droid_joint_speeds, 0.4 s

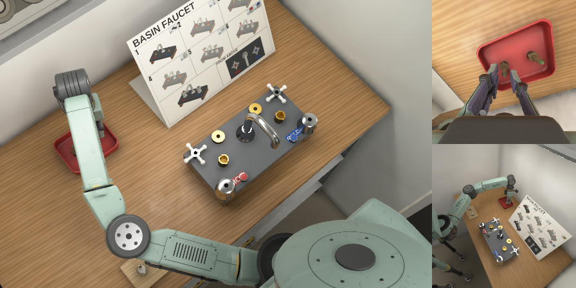R joints -47 103 81 68 82 103 -2, 826 126 61, 0 0 -100, 36 93 0, 24. Torso joints 578. Base. Camera 222 269 1328, 27 -28 -92, -64 -77 5

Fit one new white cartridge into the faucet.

[0.01, 0.04, -0.02, -0.03, -0.02, 0.03, 0.01, 0.80, 0.001, 0.000, 0.000, 0.000]
